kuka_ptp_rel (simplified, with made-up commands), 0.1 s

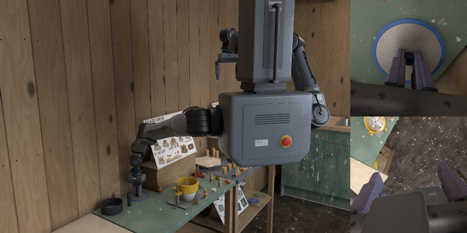R joints 157 0 -140 69 80 105 -63, 392 5 693, 0 0 -100, 0 -100 0, 94. L joints 71 38 -110 37 -58 14 65, 557 491 17, 0 0 -100, 51 86 0, 16. Torso joints 755. Base. Camera -1065 506 774, 97 -15 -18, -16 -99 -2

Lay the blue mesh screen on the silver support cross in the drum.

R: PTP_REL {A1 0.03, A2 0.03, A3 -0.01, A4 0.07, A5 0.00, A6 0.03, A7 0.00}
L: PTP_REL {A1 1.31, A2 1.63, A3 0.79, A4 2.93, A5 -1.31, A6 -1.32, A7 0.46}
L: GRIP(0.0)
